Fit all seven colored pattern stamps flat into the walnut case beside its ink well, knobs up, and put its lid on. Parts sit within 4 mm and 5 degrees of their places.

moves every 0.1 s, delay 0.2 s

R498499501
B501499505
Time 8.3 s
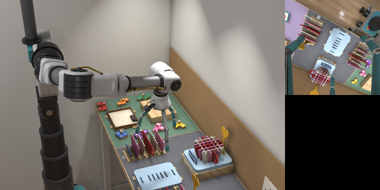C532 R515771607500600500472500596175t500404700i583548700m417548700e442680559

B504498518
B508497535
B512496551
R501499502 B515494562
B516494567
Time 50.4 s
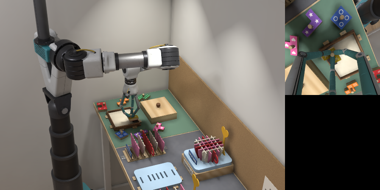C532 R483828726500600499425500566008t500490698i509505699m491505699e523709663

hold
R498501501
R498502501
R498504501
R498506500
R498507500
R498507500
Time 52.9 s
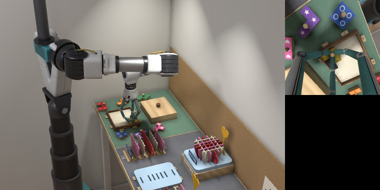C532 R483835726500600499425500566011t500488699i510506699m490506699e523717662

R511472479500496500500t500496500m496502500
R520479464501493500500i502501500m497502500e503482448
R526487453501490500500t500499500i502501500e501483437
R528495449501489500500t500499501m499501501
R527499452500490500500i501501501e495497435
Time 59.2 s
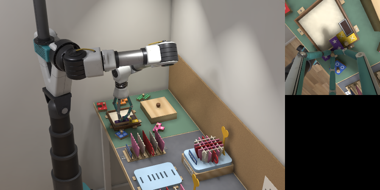C532 R470831721500600500570500429008t500490698i509505699m491505699e522708669

R498506500
R498506500
R499506501
R499506501
R499505501
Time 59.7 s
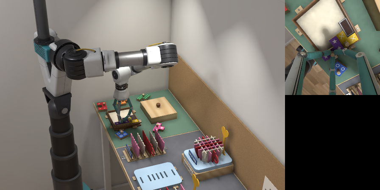C532 R470833721499600500570500428008t500490698i509505699m491505699e522710670

R499503500
hold
hold
hold
Rt500504499i494496498m506496498
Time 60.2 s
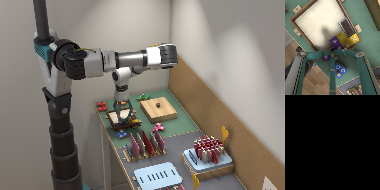C532 R471835721499600500570500428008t500490698i509505699m491505699e522711670

Rt500501500i499500500m500500501
Rt500499500i501501500m499501500
Rt500499500i501501500m499501500
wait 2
R498493500t500496500i503502500m497502500
R499481500
R509473499i503502500m497502500
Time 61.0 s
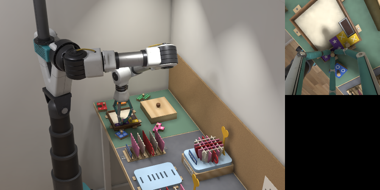C532 R471835721499600500570500428012t500488699i511506699m489507699e522711670

R528472498t500498500i502501500m498501500e506486463
R547479495500499500500i502501500m498501500e507492449
R563487493e506498442
R572494491t500499500e503499447
R576497491500499500500t500499501
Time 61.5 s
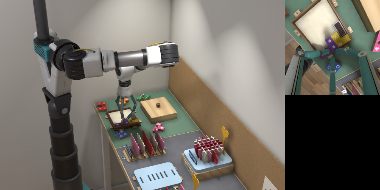C532 R477828721500600500570500429021t500483699i515509699m485509699e523707662

R575498492500498499500
R573498492
R561503493
R544511495
R526514497
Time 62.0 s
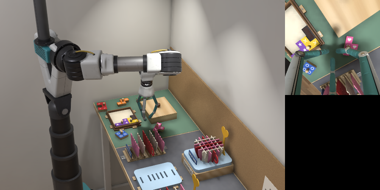C532 R506826717499600500571500430023t500482700i516509699m485509699e524706644

R513510499
hold
hold
hold
hold
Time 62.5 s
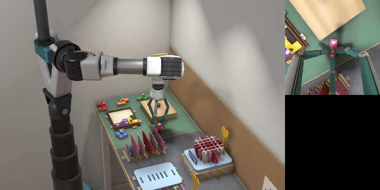C532 R518830716500600500572500430023t500482700i516509699m485509699e524709641

R498507500
R498514500t500502500i498499500m501499500e499517498
R498519500t500505499i495497499m504497499e500521498
R498517500t500503500i499499500m501499500
R498513500t500505500i496498500m503498500
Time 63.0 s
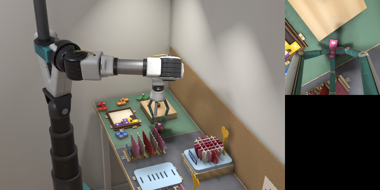C532 R518833716500600500572500430021t500483700i515509699m485509699e524711642

R499506500500500500500t500504501i497498501m503498501
Rt500504500
Ri499499500m501500500
Rt500506497i494497497m505497497
Rt500509496i489494495m511494495
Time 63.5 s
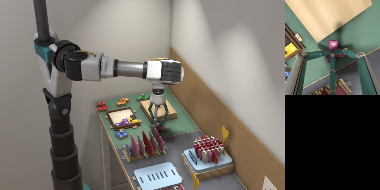C532 R518837716500600500572500430011t500489700i511506700m489506700e524715642

Rt500510496i487493494m512492495
Ri487492495m513492495
R498497501
R498488501
R496476502500501500500
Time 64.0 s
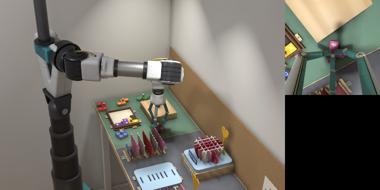C532 R518837716500600500572500430008t500491698i509505699m490506699e524715642

R488463508500506500500
R476456515500513500500
R461461525500521500500
R450470534500528500500e501487534
R442483538499533500500e501494546
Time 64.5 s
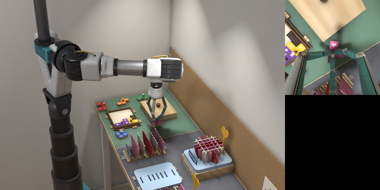C532 R514827718499600500566501425008t500491699i509505699m490506699e524711641

R439491541499536500500e498498554
R437497542500537500500e496503556
R437500541500537500500
R441507538500534500500
R448515533500530500500i487494495
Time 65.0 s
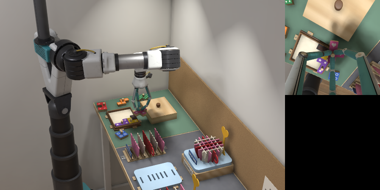C532 R493821733500600500528500404008t500491699i509505699m490506699e524708659

R463522524501521500500
R477525514501513500500
R489519506
R495511502
hold
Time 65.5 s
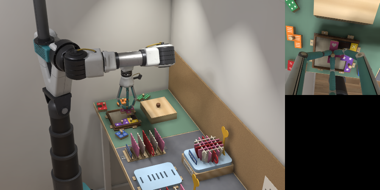C532 R477827744500600500497500400008t500491698i509506699m490506699e520714677

hold
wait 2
R499500500
R500502499500498500500
R500504499
R500505499500498500500
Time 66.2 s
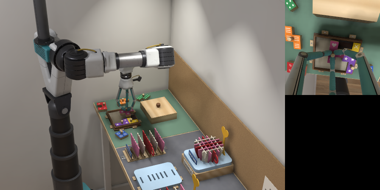C532 R476830744500600500495500400008t500491698i509506699m490506699e519716678

R499506500t500508498m514493495
R499506500
R498506500
R498506500
R498506500
